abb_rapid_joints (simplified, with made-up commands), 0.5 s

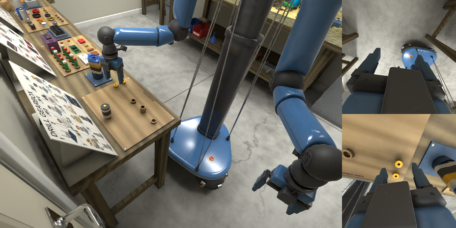R joints 34 0 97 0 -96 -49, 376 -415 865, 0 0 -100, 26 -96 0, 66. L joints 25 14 90 0 -104 -25, 476 404 924, 0 0 -100, 0 -100 0, 94. Torso joints 788. Base. Camera 832 242 1484, -56 -36 -75, -61 79 7
T_ROB_R: MoveAbsJ [33.9,-0.1,96.6,0.0,-96.3,-49.2], v10, fine, tool0;
T_ROB_R: g_MoveTo 66.0;
T_ROB_L: MoveAbsJ [25.4,13.6,90.0,0.0,-103.6,-25.4], v10, fine, tool0;
T_ROB_L: g_MoveTo 94.0;
Set_torso [788.2];
Set_base [0.0,0.0,0.0];

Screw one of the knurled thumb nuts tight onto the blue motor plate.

T_ROB_R: MoveAbsJ [33.9,0.3,90.3,0.0,-90.4,-49.1], v80, fine, tool0;
T_ROB_R: g_MoveTo 36.0;
Set_base [0.0,-0.1,0.0];
